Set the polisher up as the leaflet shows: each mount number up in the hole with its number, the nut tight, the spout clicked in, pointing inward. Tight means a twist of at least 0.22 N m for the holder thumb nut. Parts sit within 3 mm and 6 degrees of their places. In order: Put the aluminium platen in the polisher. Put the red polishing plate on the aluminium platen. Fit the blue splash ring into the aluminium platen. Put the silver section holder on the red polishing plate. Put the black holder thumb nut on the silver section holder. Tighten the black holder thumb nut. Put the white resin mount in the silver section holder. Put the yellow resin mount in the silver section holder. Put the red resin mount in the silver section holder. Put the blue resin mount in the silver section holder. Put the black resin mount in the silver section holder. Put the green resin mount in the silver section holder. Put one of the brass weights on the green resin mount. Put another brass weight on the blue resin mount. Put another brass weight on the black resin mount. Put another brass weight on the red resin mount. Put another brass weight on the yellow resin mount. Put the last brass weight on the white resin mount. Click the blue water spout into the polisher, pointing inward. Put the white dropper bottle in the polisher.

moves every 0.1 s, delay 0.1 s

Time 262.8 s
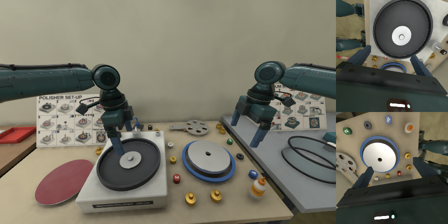C528 R569573340492600499507500400110e619525281 L465573333508600501493500600110e401518287 E496528

B542470502
B537474502
B531478502
B525482502
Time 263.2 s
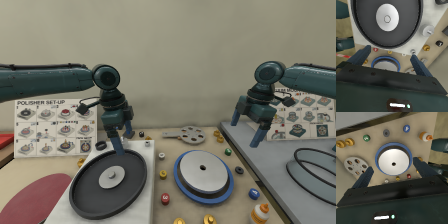C528 R569573340492600499507500400110e619525281 L465573333508600501493500600110e401518286 E496528

B518486501
B510492500
hold
L499499499500500500500
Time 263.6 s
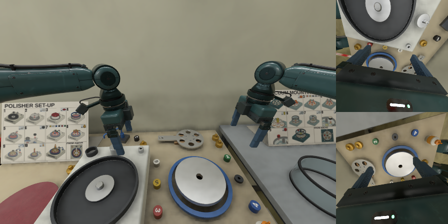C528 R569573340492600499507499400110e618525281 L465573333508600501493500600110e401518286 E496528

hold
hold
hold
hold
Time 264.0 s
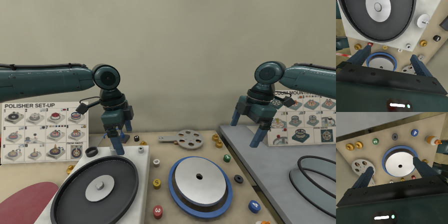C528 R569573340492600499507500400110e619525281 L465573333508600501493500600110e401518287 E496528

hold
E511512
E532535
E553559
E561568
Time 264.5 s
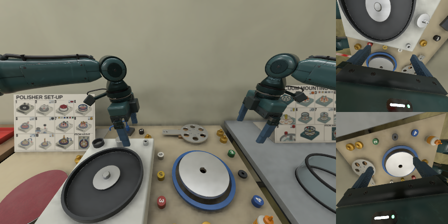C532 R576571336492600500500500400110e622523273 L473571336508600500500500600110e405516294 E500532

E549554
hold
hold
hold
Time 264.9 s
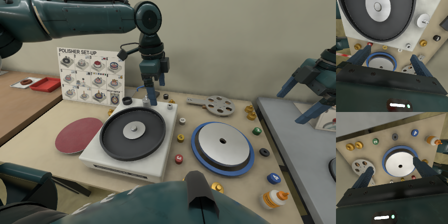C544 R596567321492600501480500402110e629519251 L494567341508600498520500598110e420512313 E512545

hold
hold
hold
R495518498 L511511496
R490535496 L522522492
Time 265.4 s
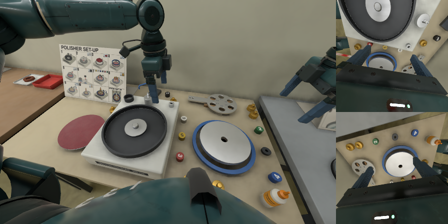C545 R597567320492600501480500402110e629519250 L495567341508600499520500598110e421511314 E512545

R490540495 L530531488
R491535496500501500500 L533533487
R490533496e501507502 L535535486e532511511
R490533496 L536534487500501499500e533510509
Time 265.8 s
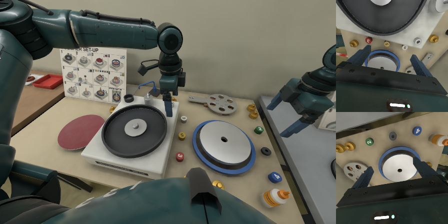C545 R592583318493600501479500402110e630524250 L508580336507600498520500598110e430515318 E512545

R491532496 L536533487e535512508
R491532496 L536533487e537515507
R491530496 L536533486e537516505
R492527496 L535532486e536518503
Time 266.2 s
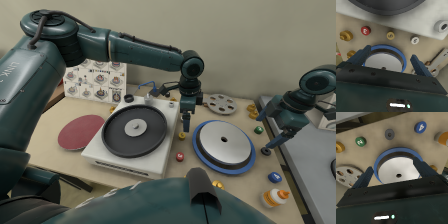C545 R588597316493600501479500402110e630527252 L524595331508600498521500598110e445521322 E512545

R493524497500501500500 L530528488e532517501
R493522497 L524523491e527512499
R496513498 L514513495e515507499
R499505499
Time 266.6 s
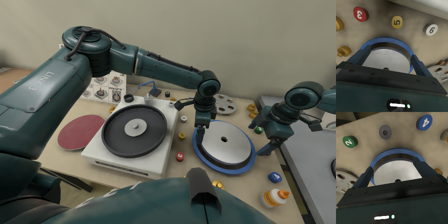C545 R585607315493600501478499402110e629530254 L535605326508600498521500598110e458527322 E512545

hold
hold
R499508501 L501509501500501500500
R498516501 L501518500
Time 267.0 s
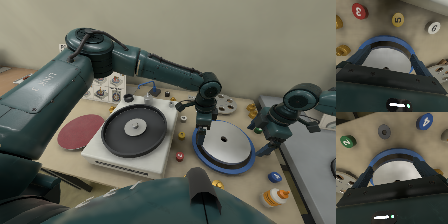C545 R585607315493600501478500402110e629530254 L536606326508600498521500598110e459528322 E512545

R497518500 L501520500
R497513500 L502514500
R496508501 L504507499
R494503502 L505503498
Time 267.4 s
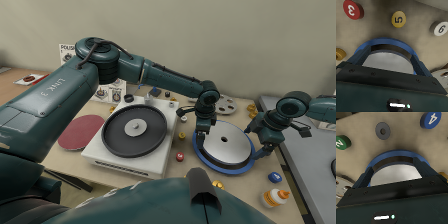C545 R584614315493600501478499402110e629533256 L537613326508600498522500598110e461532323 E512545

R492501502 L507501498
R490500502 L510500498
R487500503 L513500497
R483499504 L517500496
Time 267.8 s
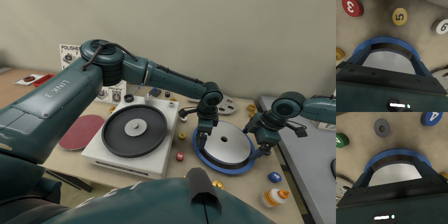C545 R583614315495600500478499402110e628533259 L538613326506600499522500598110e464533322 E512545

R483498504 L517498496
R483496504501500505500 L517496495
R483492504 L517492495
R483487504 L517487495e502494499
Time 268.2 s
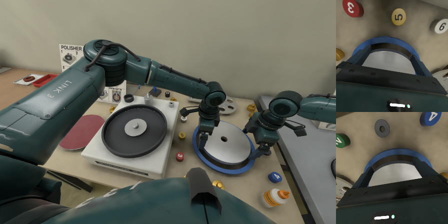C545 R582614315498600500478499402110e627533260 L538613326502600499523500597110e465533322 E512545

R483487504 L517487494e501494499
Le502496499
R483494503
L518493494
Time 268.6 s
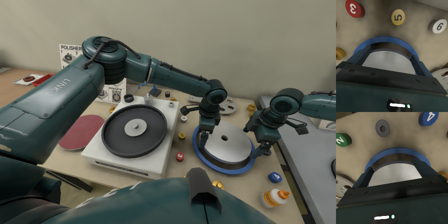C545 R582612315498600499478499402110e627532259 L538612326502600499523501597110e466531321 E512545

hold
R479489504 L513488494
R474482504 L507481495
R467475505e494489508 L500474496
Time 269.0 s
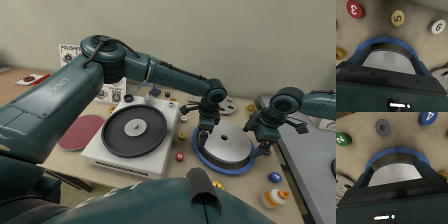C545 R581611315498600499478499402110e627531260 L536610326502600499522501597110e465531321 E512545

R461474505e491487512 L493473496
R456474505 L488473496
R453475505 L486474496
R451475506 L484474497
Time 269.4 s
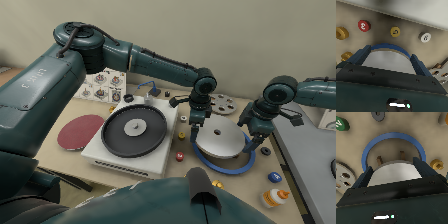C545 R571603316498600499478499402110e624527264 L527602327502600499522501597110e455525322 E512545

R450476506 L483476497e467487497
R450477506e481488520 L482477498e466487495
R449478506e481489519 L482478497
R449480506e478490520 L481479497
